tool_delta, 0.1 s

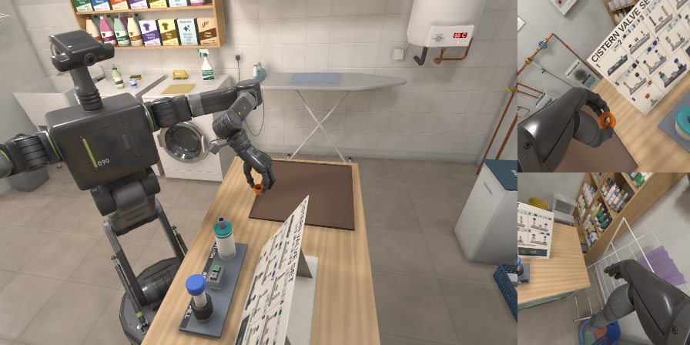R -463 335 315, 0 100 0, 59 0 -81, 96, tips 15 -12 123, 21 106 124, 4 106 125, -13 107 122, -28 104 102. L -35 581 753, 0 100 0, -88 0 48, 26, tips 15 -26 124, 24 -67 125, 5 -68 125, -10 -42 56, -22 -42 51. Base. Camera 1654, -3 57 82, 100 6 0

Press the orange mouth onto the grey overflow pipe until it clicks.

R500500500 L551522483499500500485t504463484i497521493m500519492r500500500l500500500 B500500500
